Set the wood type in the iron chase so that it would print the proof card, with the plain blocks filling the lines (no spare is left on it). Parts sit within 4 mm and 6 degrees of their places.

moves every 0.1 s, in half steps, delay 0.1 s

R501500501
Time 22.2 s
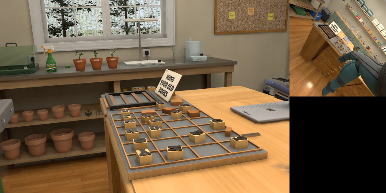C513 R363506419500600500596500528081t513490603i518589604m503590605e322468484

B503501500
B510505499
B521511498
R507498504 B532516496
B541521495
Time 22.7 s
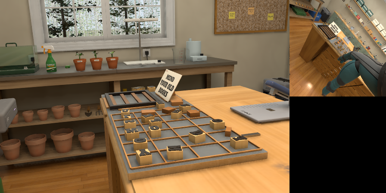C513 R368506424500600500596500528081t513490603i518589604m503590605e328468490

B549525494
B556529494
B561531493
B564532493
B565532492
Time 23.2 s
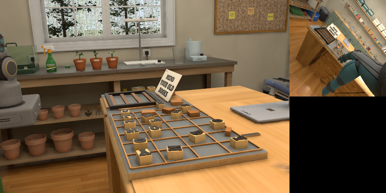C513 R389506444500600500597500526081t513490603i518589604m503590605e350468510

B564532492
B561530493
B555528494
B548524495
B540520495
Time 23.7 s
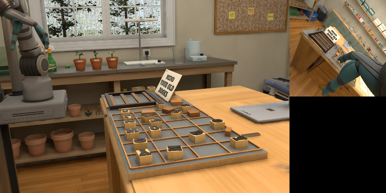C513 R412506465500600500597500523081t513490603i518589604m503590605e374468532

B531516496
B521511497
hold
hold
hold
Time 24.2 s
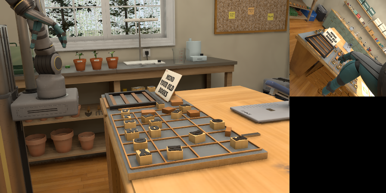C513 R419506471500600500597500523081t513490603i518589604m503590605e382468538

hold
hold
R510522501500504500500t500502501i500498501m500498500
R518548501500510500500t500507501i500493501m500492500
R547584500500526500500t500511501i500489501m500488500
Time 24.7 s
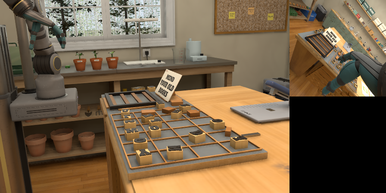C513 R419507471500600500598500522081t513491604i518588605m503589605e382468538

R575606499500544500500t500512500i500488500m500488500
R610606500500566500500t500512500i500489500m500488500
R633588502499580501500t500512500i500489500m500488500
R647554501499590501500t500506500i500496500m500497500
R653528501499594501500t501519498i500488499m500494499
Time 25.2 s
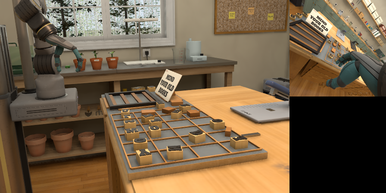C513 R437527470499600501599501483050t513508605i518570606m503570605e385466543

R654508500499594499500t500503500i500497500m500497500
R656502498497592497500t500511499i500492499m500494499
R656510498497590497500t500495500i500502500m500499500
R656526498497590497500t500496500e598530469
R656550498496590499500
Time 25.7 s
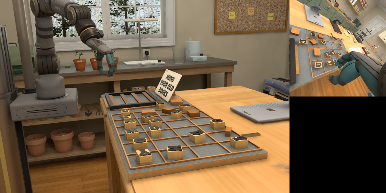C513 R471531470499600502563502422038t513515604i518565605m503566605e398468542

R653570498496590499500
R633584499494580500500
R608588500494566500500
R572576499494544500500
R541560500497526500500
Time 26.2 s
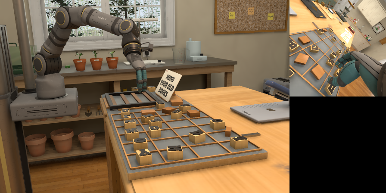C513 R495545470499600501518501402041t513513604i518566605m503567605e421481537

R517536500
hold
hold
hold
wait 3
R503512500499500499500
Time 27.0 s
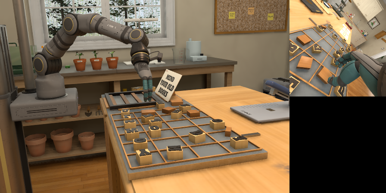C513 R499551470500600500510500401041t513513604i518566605m503567605e428488536

R503524500
R503536500
R503538500
R501538501
R501538501
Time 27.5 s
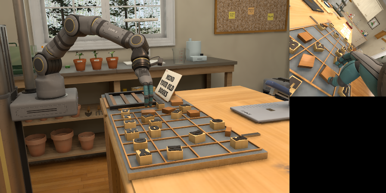C513 R499558470500600500510500401041t513513604i518566605m503567605e430490536

R500538500
R500536500
R500526500
hold
hold
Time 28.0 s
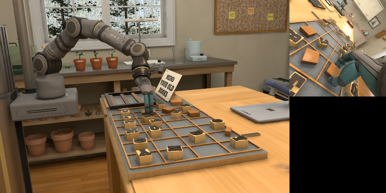C513 R499564470500600500510500401041t513513604i518566605m503567605e431491536

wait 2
Rt500505500i500495500m500496500
hold
Ri500495500m500496500
Rt500504500i500496500m500496500
Rt500501500i500499500m500496500
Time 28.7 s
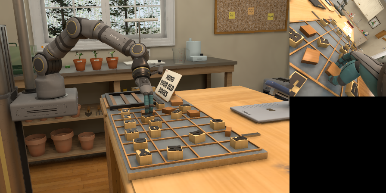C513 R499564470500600500510500401034t513516604i518562605m503563605e431491536

Rt500501500i500499500m500501500
Rt500507499i500496499m500499500
Rt501512497i500493498m500498499
Rt501513497i500492498
Rt501513497i500491498m500495499
